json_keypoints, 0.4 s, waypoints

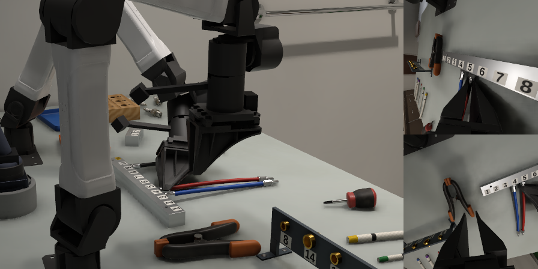R 266 -210 919, -2 0 -100, 8 100 0, 21. L 274 -40 818, -20 -74 -65, -7 67 -74, 10. Camera -97 -1124 1278, 36 88 -30, 93 -37 2
{"right": {"points": [268.6, -210.3, 1039.5, 264.9, -230.6, 919.5, 268.1, -189.8, 919.5]}, "left": {"points": [298.2, 48.0, 896.1, 273.1, -30.1, 807.3, 275.3, -50.3, 829.5]}}

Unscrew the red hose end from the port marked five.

{"right": {"points": [269.4, -209.9, 1039.5, 265.0, -230.4, 919.5, 267.7, -189.4, 919.5]}, "left": {"points": [302.2, 0.8, 928.3, 273.4, -32.8, 816.3, 275.3, -51.7, 823.3]}}
